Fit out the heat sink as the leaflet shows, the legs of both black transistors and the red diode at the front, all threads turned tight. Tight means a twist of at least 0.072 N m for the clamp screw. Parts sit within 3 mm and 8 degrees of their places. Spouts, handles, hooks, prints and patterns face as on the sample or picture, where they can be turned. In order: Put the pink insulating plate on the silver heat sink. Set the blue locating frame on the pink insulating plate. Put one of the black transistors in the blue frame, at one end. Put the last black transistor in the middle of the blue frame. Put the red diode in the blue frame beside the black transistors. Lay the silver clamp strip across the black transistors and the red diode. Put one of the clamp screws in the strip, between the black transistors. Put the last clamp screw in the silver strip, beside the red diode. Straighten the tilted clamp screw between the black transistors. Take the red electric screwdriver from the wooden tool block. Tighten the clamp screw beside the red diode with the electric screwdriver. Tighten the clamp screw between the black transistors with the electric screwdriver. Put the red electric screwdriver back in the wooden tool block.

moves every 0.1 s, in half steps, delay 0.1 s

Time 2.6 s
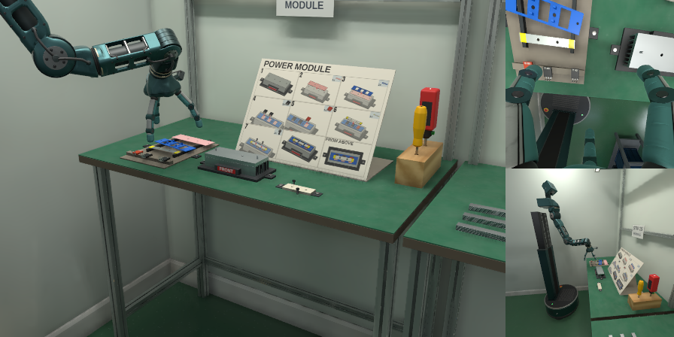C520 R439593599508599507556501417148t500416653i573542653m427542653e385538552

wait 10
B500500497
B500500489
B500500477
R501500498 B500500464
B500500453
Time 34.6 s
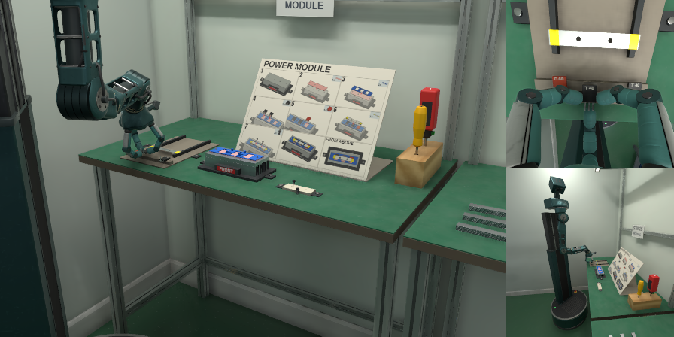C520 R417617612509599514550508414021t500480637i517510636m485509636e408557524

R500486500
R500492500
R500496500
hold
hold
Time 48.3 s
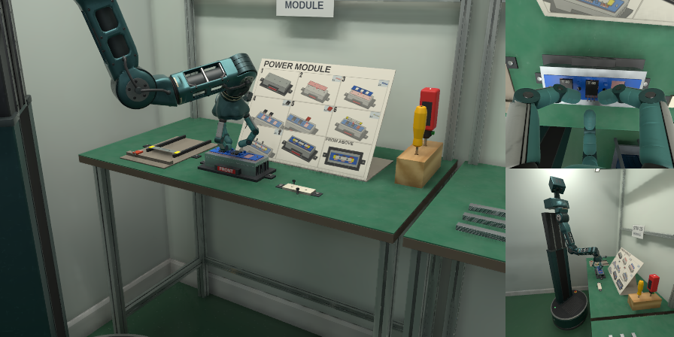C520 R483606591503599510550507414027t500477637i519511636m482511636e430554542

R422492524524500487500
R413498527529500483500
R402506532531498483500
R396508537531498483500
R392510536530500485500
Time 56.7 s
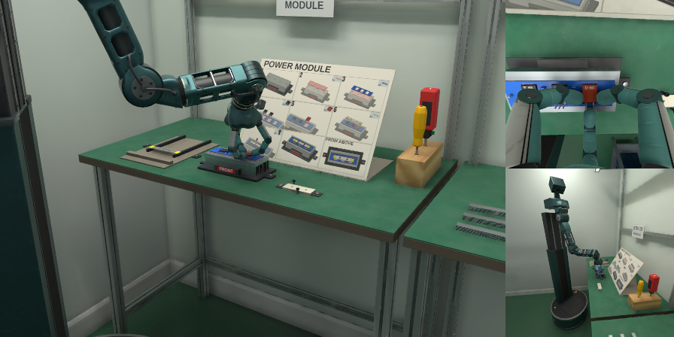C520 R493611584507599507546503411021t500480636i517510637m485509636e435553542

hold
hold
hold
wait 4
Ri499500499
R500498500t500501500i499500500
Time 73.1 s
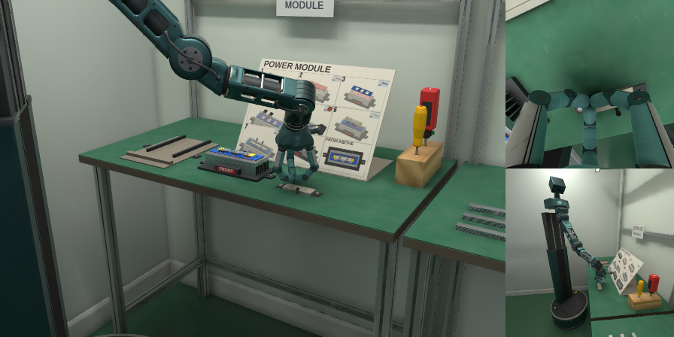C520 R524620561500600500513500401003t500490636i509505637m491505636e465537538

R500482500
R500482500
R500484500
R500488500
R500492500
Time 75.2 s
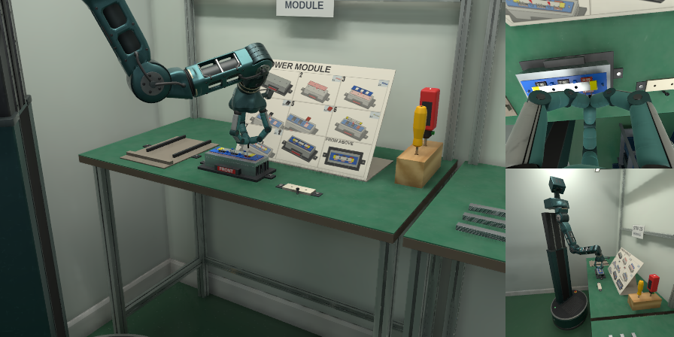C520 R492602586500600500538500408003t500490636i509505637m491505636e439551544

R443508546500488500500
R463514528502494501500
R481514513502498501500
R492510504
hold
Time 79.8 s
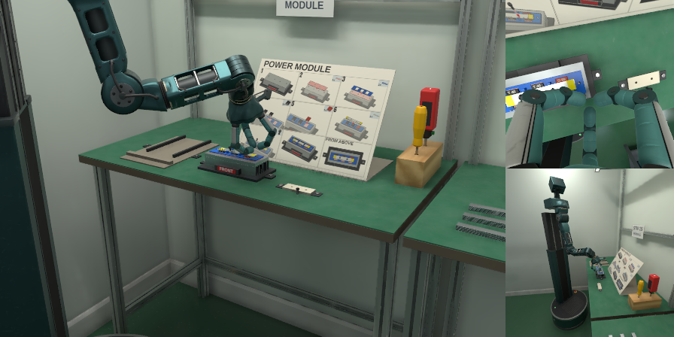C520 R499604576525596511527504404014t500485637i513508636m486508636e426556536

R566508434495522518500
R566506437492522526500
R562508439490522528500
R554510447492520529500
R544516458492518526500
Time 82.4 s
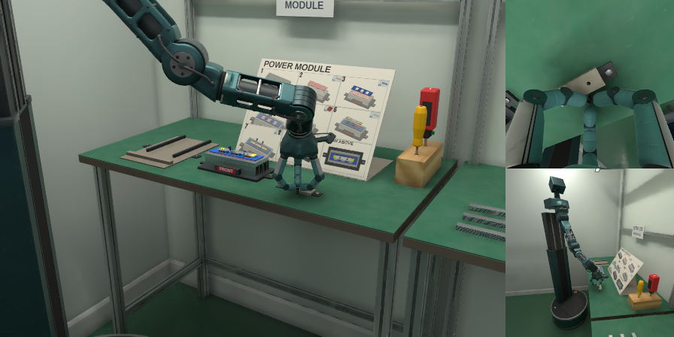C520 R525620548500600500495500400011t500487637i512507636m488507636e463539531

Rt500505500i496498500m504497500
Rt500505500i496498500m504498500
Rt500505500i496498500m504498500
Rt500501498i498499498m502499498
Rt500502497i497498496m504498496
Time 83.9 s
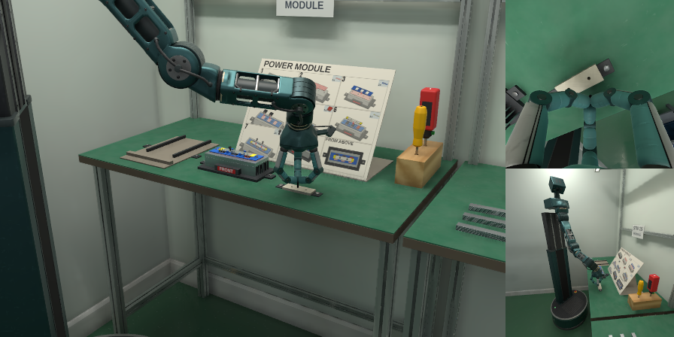C520 R525616548500600500495500400003t500491636i509505636m491505637e461541532

R500494500
hold
hold
R500488500
R498474503
R488454514
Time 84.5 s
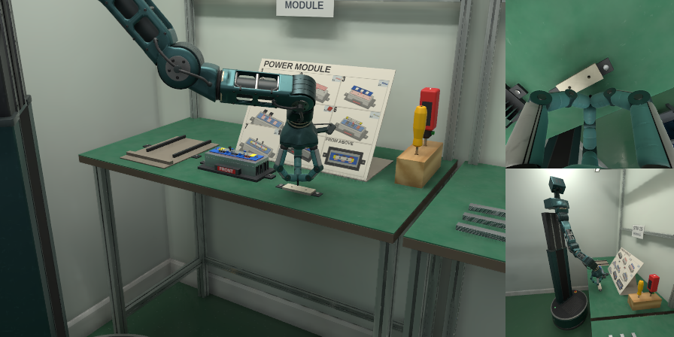C520 R525614548500600500495500400003t500491636i509505636m491505637e460541532

R476442527500498500500
R463450542500488500500
R454466556500476500500
R442484569500470500500
R432494579500468500500
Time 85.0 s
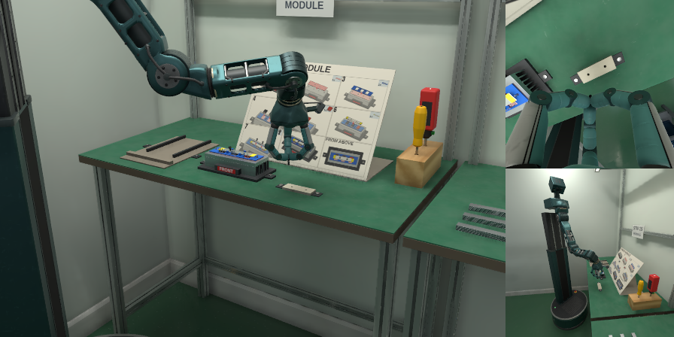C520 R518603556500600500503500400003t500491636i509505636m491505637e453546535

R426500585500466500500
R425500587502466501500
R429502584500466503500
R433504578500468503500
R444506566500472500500
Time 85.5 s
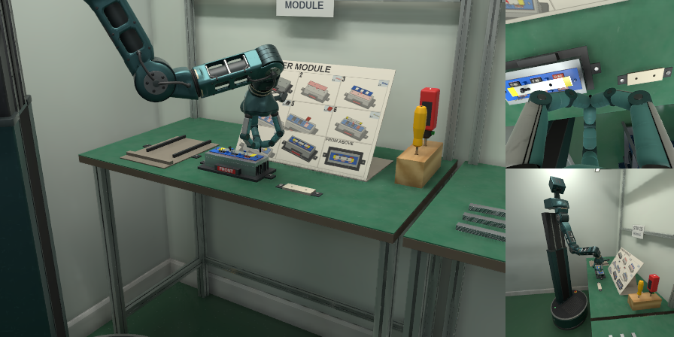C520 R500602577500600500532500405003t500491636i509505636m491505637e443550542

R456508552502480501500
R470512535502490501500
R481514521
R491510509
Rt500501500i496499498
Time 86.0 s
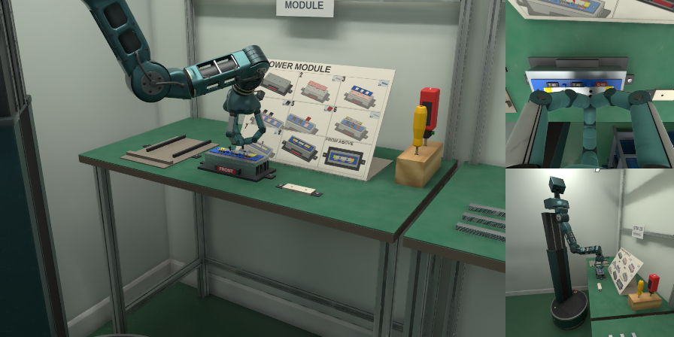C520 R490604589500600500546500411003t500491636i509505636m491505637e438551546

hold
hold
hold
R502504497502500501500
R505506496505500503500
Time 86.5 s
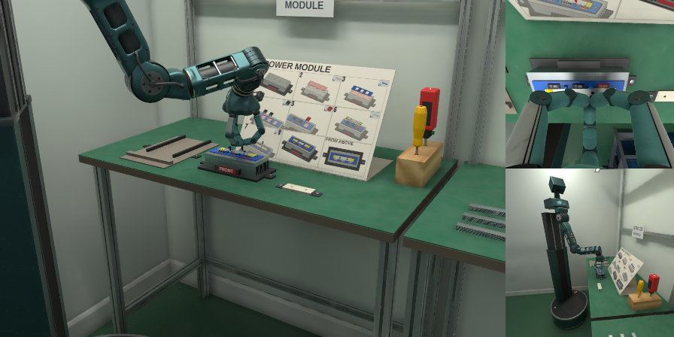C520 R490605589500600500546500411003t500491638i509505636m491505636e438551546

R505508496505500506500t500502497i497499498
R505506496507500507500
R502508497
R501506498503500502500
R500506500
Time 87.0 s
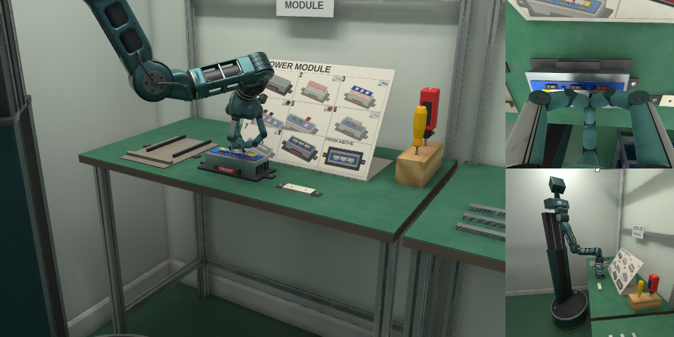C520 R491606589496600504546506411003t500490637i509505636m491505636e440551545

R500504500
R499504502
R496502502
R496500502
R496500502
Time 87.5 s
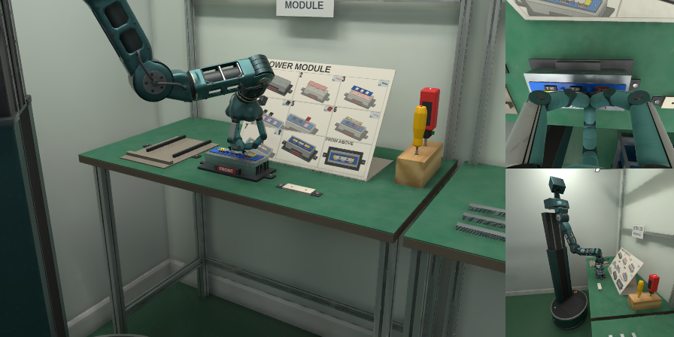C520 R491608589495600505546507411003t500490637i509505636m491505636e440551545

R498500503
R499500502
hold
hold
hold
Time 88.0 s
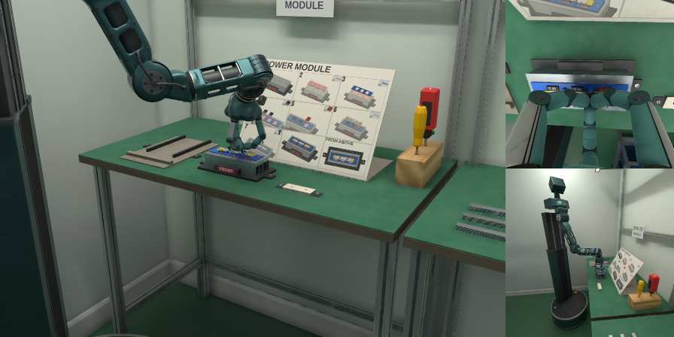C520 R490608589495600505545507411003t500490637i509505636m491505636e440551545

hold
R500502500
R500504500
R500506500
R500506500
R500506500
R500504500
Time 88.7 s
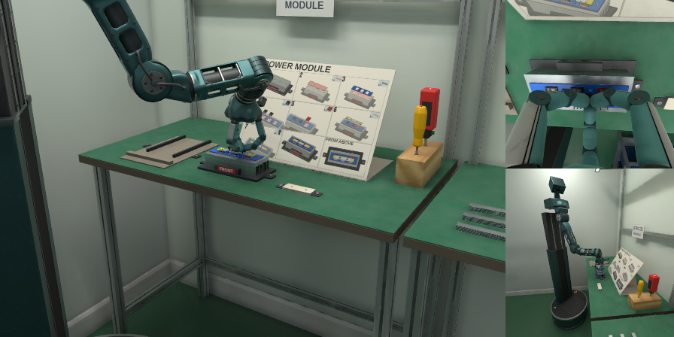C520 R490609589495600505545507411003t500490637i509505636m491505636e440551545

hold
hold
Rt500501499i499499499m501499499
R500498500t500500501i499500500m501500500
R500496500t500499500i501501500m499501500
R500492500t500498500i502501500m498501500
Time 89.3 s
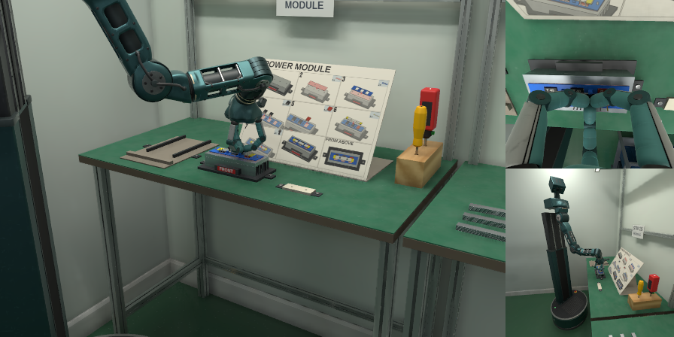C520 R490609589495600505545507411003t500490637i509505636m491505637e440551545

R500488500t500496500i503502500m497502500
R499482502t500496500i503502500m497502500
R489476509
R476474520
R464482531
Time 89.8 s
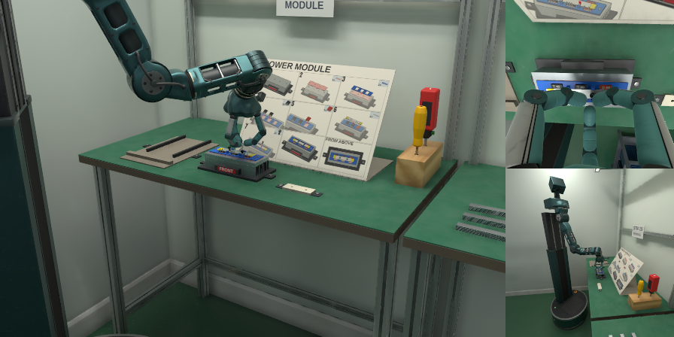C520 R489605590495600505545507411011t500486637i512507636m488507636e439551545

R460492533
R470498525497502498500
R484500513493506495500
R495500507490508493500
R498502503490506493500
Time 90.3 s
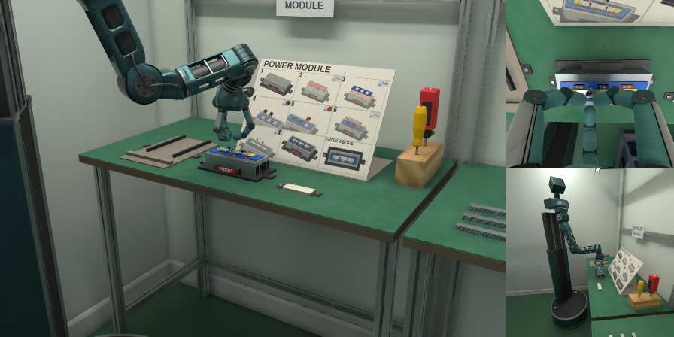C520 R482603596498600502543503410012t500486637i512507636m487507636e434553547

R498502503490506493500
R496502502490508493500
R496500502489508495500
R496500502489506495500
R498500503490506493500
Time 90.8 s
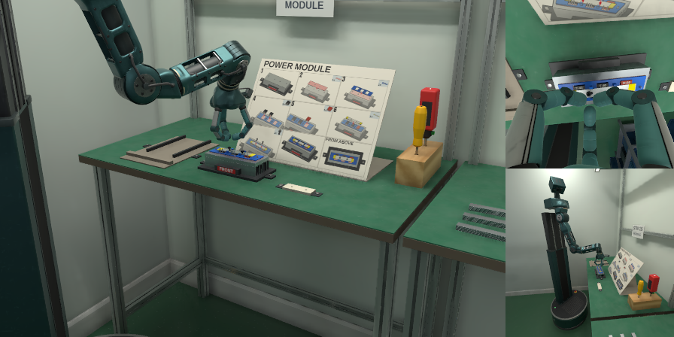C520 R481603597503600492537492408012t500486637i512507636m487507636e432553548

R499502502490508493500
R499502502490508493500
R498502503490506493500
R498502503490506493500
R499502502490506493500
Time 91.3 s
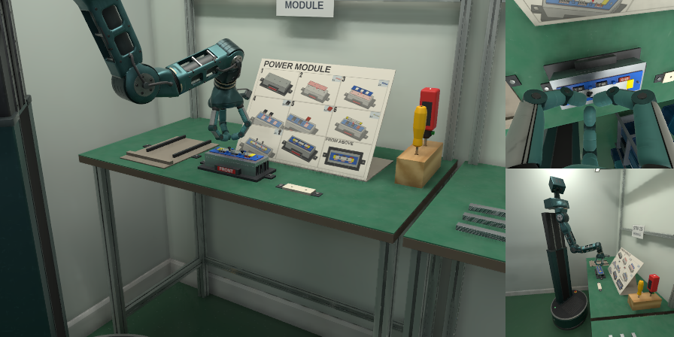C520 R481604597508598483531481407012t500486637i512507636m487507636e431553549

R499500502490508493500
R498500503489508492500
R498502503489506492500
R498502503490506493500
R496502502489508495500
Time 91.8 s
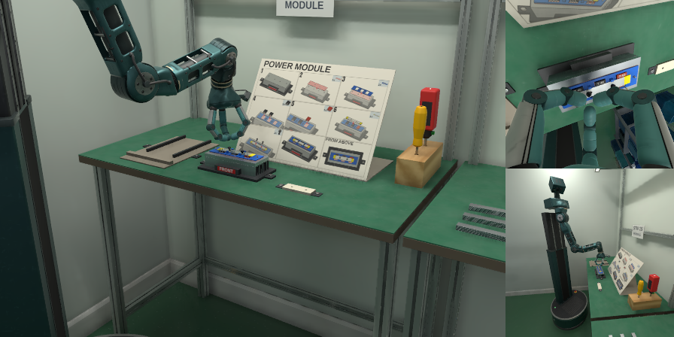C520 R481604597513595473524471407012t500486637i512507636m487507636e430553551

R497502500489508495500
R499502502490506493500
R499500502490506493500
R499500502490506493500
R498502503490508493500
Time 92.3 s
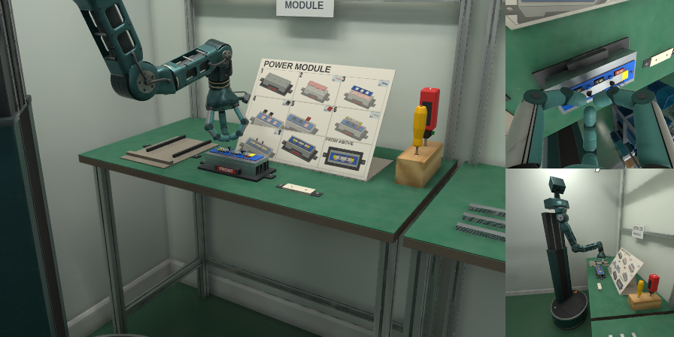C520 R480604598516592464517462409012t500486637i512507636m487507636e429552554

R498504503490508493500
R499502502490506493500
R500502500492506494500
R499500502493504495500
hold
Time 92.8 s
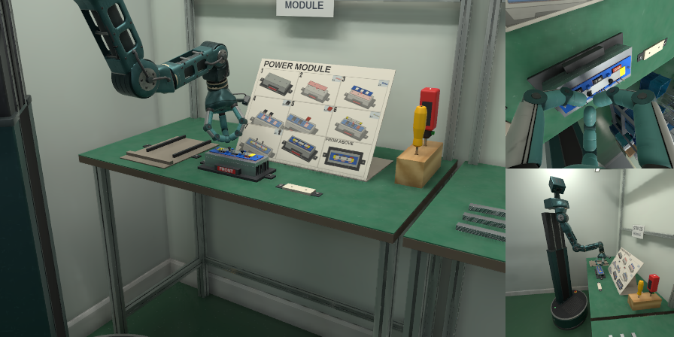C520 R480605598519587455508453412012t500486637i512507636m487507636e429552557

hold
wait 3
R502508497498504499500
R503514495497508498500
R505516493498510496500
R505514493500508497500
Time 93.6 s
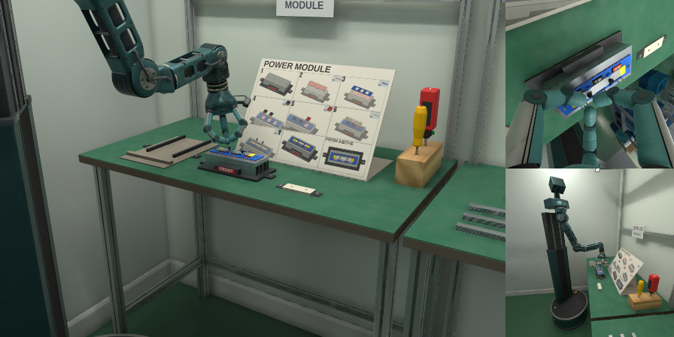C520 R480606597519586453505451413012t500486637i512507636m487507636e429551557

R502512494500506497500
R502508494
R501506496
hold
hold
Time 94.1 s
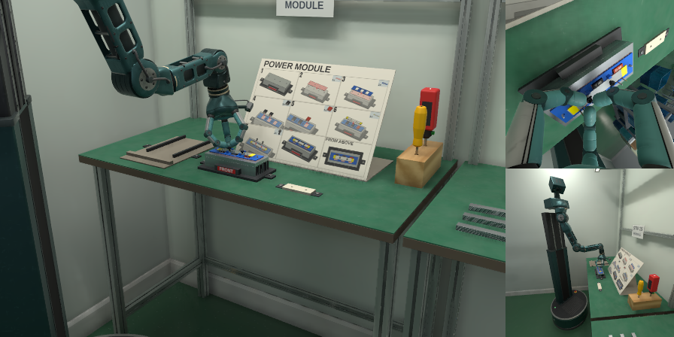C520 R481609596518585451500450413012t500486637i512507636m487507636e429552557

Rt500499500
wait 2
Rt500505500i496498500m504498500
hold
Ri496498500m504498500
Rt500505500i496498500m504497500
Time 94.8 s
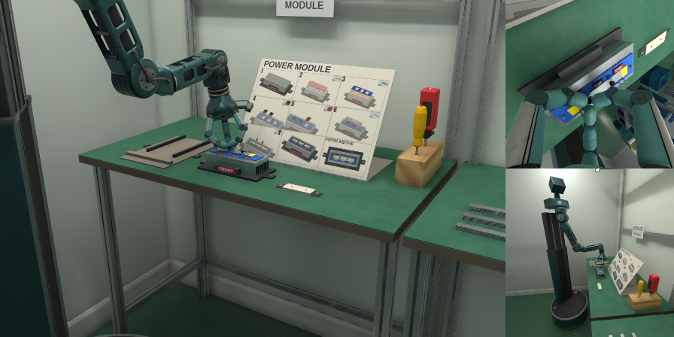C520 R481609596518586451500451413006t500489636i510506636m490506637e429552557

Rt500504500i496498500m504497500
Rt500500499i499499499m501499499
Rt500501497i496498496m504498496
hold
Rm503498497
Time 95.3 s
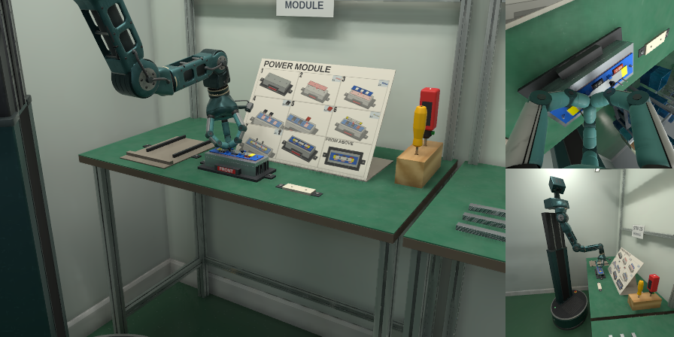C520 R481609596518585451500451413003t500490637i509505637m491505637e429552557

hold
R500500500503498502500t500502499
R501498498508496506500
R501498498515494510500
R501496496521492512500
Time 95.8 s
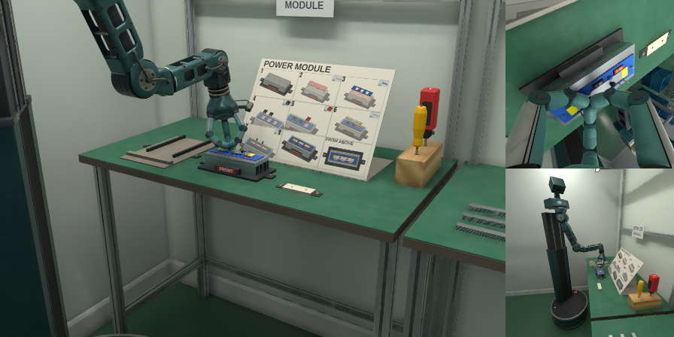C520 R481609596518586453502452412003t500490636i509505637m491505637e429552556

R501496496524488514500
R502496494526488516500
R502498494526488516500
R502498494529486515500
R503498495530486513500
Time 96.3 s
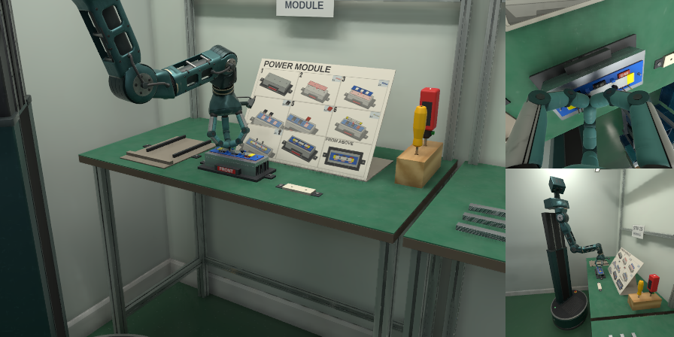C520 R481608595510595472514471405003t500490636i509505637m491505637e429553550

R502498494528488512500
R502498494525488510500
R502498497523490509500
R502500497515492506500
R501502498507496505500
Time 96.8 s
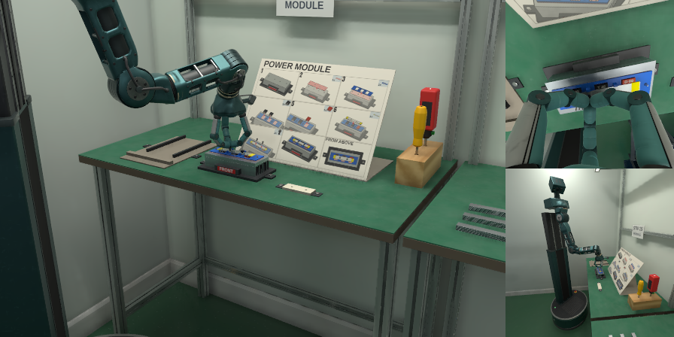C520 R481608595501600498528498404003t500490636i509505637m491505637e429554545

hold
hold
hold
hold
R500502500
R500504500
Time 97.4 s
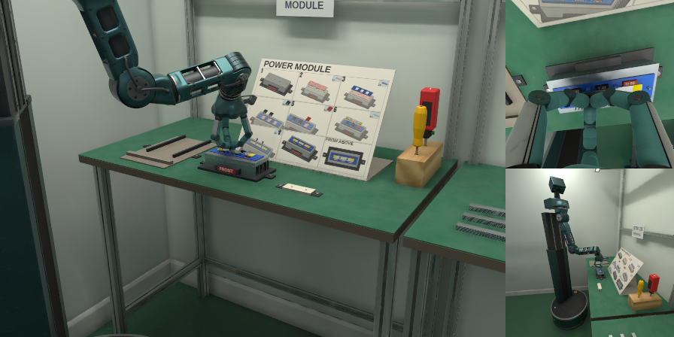C520 R481608595499600501530502404003t500490636i509505637m491505637e430554544

R500506500
R500506500
hold
R500502500
hold
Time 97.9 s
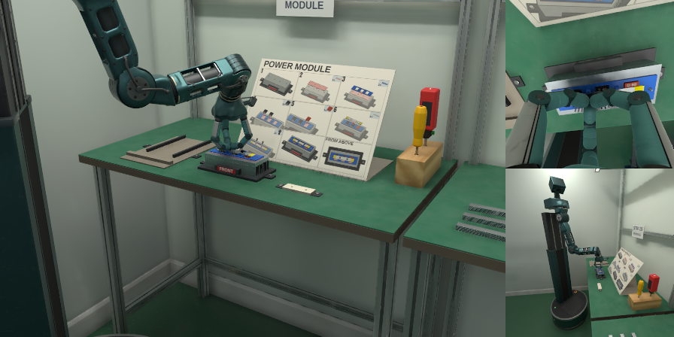C520 R481609595499600501530501404003t500490637i508505636m491505637e430554544

hold
Rt500501499i499499499m502499499
Rt500501500i499500500m501500500
Rt500499500i501501500m499501500
Rt500498500i502501500m498501500
Rt500497500i503502500m497502500
Rt500495500i505503500m495503500
Rm496502500
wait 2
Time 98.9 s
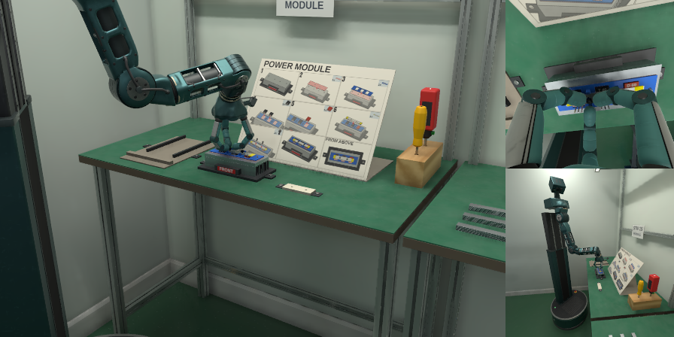C520 R482609595499600501530501404014t500485637i513508636m487508637e430554544

hold
R500498500
R500494500
R498486499
R498478499
R500468500
R500456500
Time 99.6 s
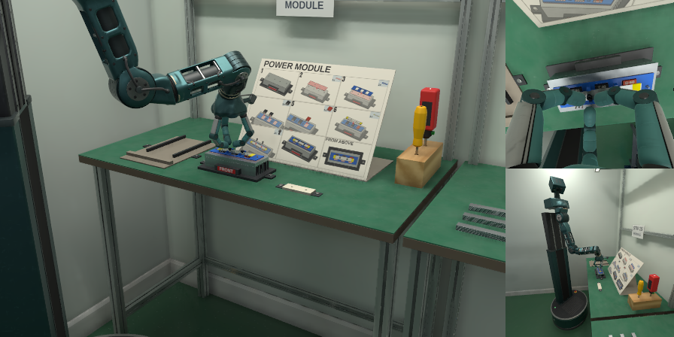C520 R481607595499600501530502404015t500484637i514508636m486508637e430554544

R500454500
R500462500
R500476500
R500488500
hold
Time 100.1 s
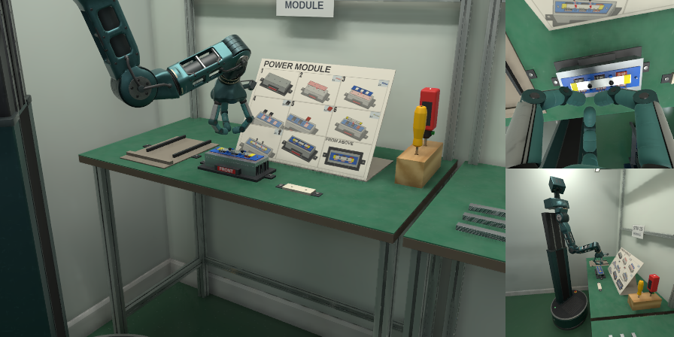C520 R481598595500600502530502404015t500484637i514508636m486508637e431554545

hold
hold
B501500497
B503500490
B506500480
B509500468
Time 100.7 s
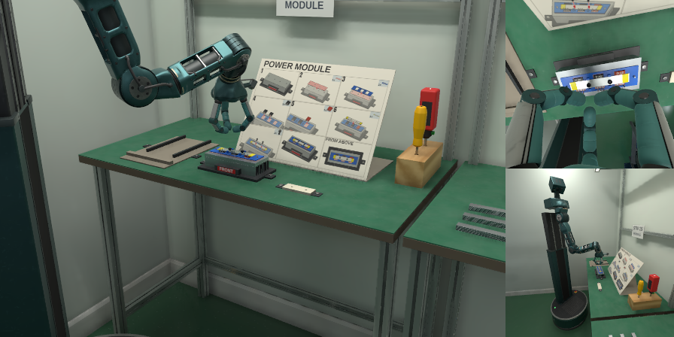C520 R482597594499600501529501404015t500484637i514508636m486508637e432554545

R504502498 B512500458
B514499448
B517499440
B519499432
B521499427
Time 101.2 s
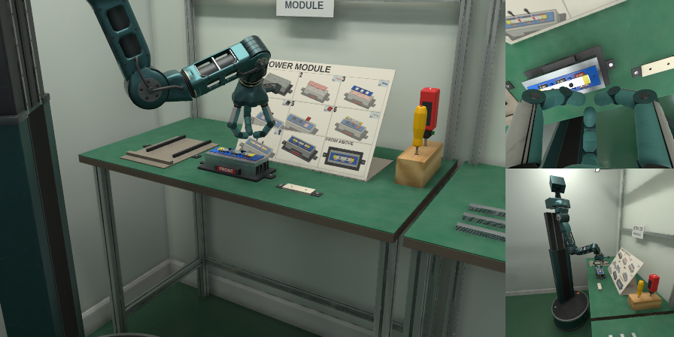C520 R498597579500600501513501401015t500484637i514508636m486508637e440554539

R501500498 B522498422
B523498418
B523498417
B523498417
B523498417
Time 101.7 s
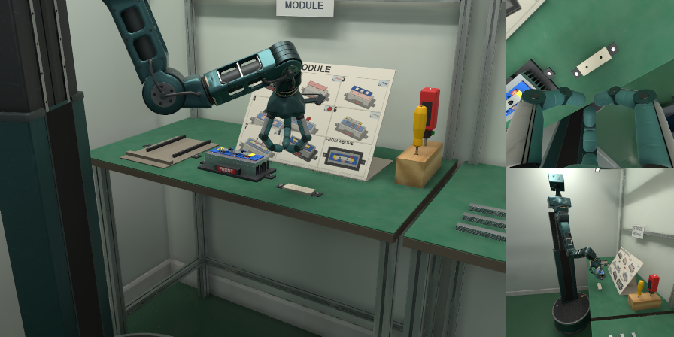C520 R520597548500600502485501401015t500484637i514508636m486508637e452554526

B522498420
B521498425
B519498431
B517499439
B515499447
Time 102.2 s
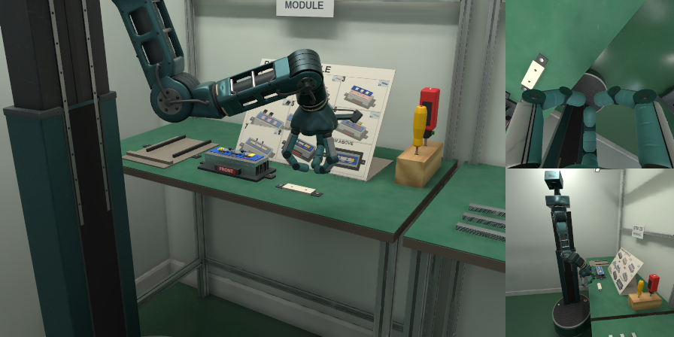C520 R531597513500600502458502409015t500484637i514508636m486508637e460554510

B512499455
B509499465
B506499476
R500500503 B503499488
R499500504 B503499500
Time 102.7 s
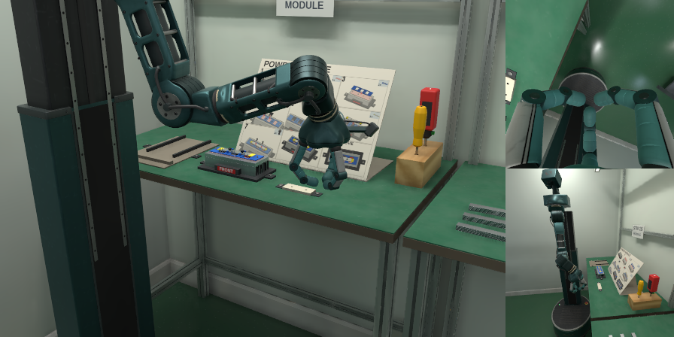C520 R533597494501600502446502416015t500484637i514508636m486508637e463554501

B508499513
B516500529
B524500546
R507502497 B531501560
R507502500 B537502571
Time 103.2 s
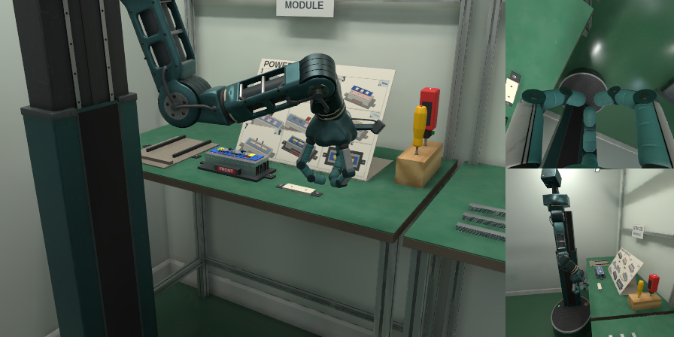C520 R539597497501600501450502413015t500484637i514508636m486508637e469554500

B541503581
B544503585
B545504587
R499500502 B545504587
B544504584
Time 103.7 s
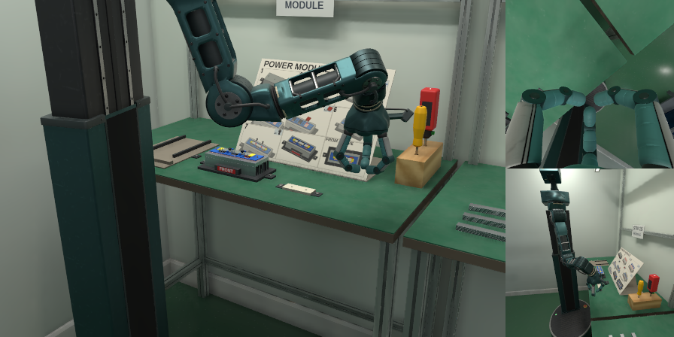C520 R560597517500600502474502404015t500484637i514508636m486508637e491554502

R499500502 B541504576
B536503568
B530503556
B524502542
R497498498 B516502528
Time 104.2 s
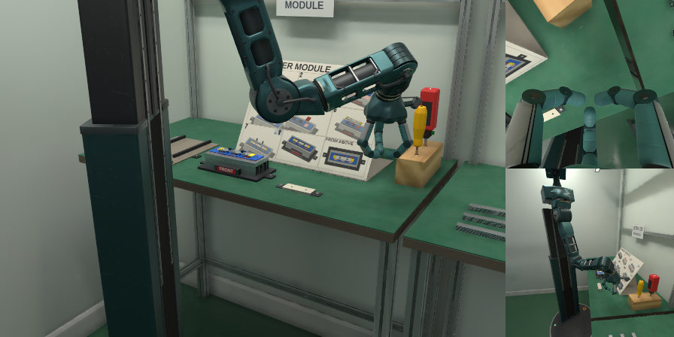C520 R574597541500600501499501400015t500484637i514508636m486508637e510554509

B508502512
R498498496
hold
R498498499
hold
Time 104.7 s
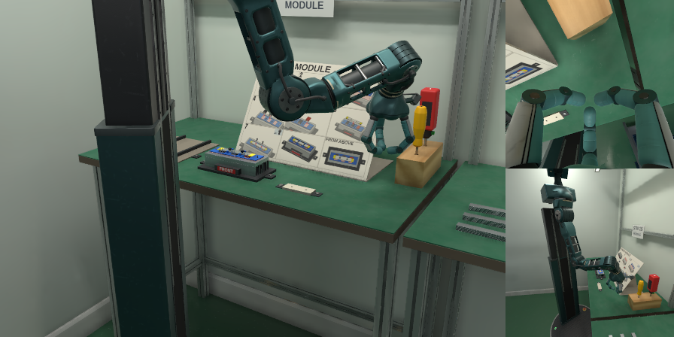C520 R576597546500600501504501400015t500484637i514508636m486508637e514554511

hold
hold
hold
hold
B500500500
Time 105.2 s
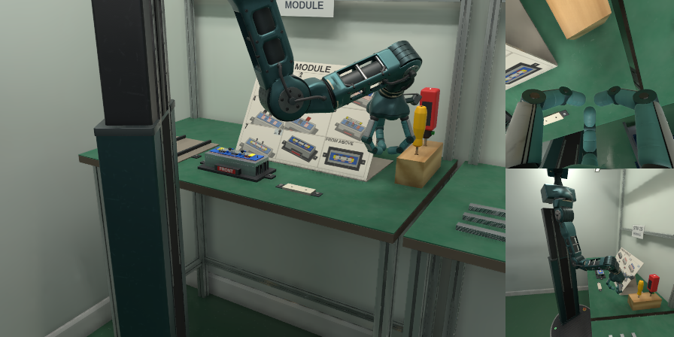C520 R576597546500600501504502400015t500484637i514508636m486508637e514554511

Rt500494505i505503505m496503505
Rt500480513i520512515m480512515
Rt500453518i537521518m463521517
Rt500444512i548528512m452528512
Rt500453503i542524502m458524502
